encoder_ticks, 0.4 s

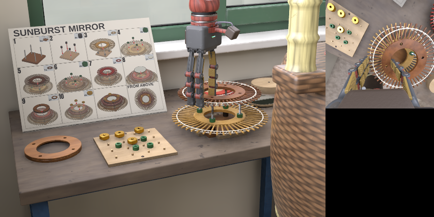R joints -28 11 47 104 0 18 -12, 407 200 115, 0 0 -100, 63 -78 0, 67. Torso joints 320. Camera -647 569 474, 92 -23 -33, -25 -97 -3
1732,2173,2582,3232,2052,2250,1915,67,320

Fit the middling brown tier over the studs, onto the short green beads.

1732,2183,2587,3225,2047,2242,1920,57,320
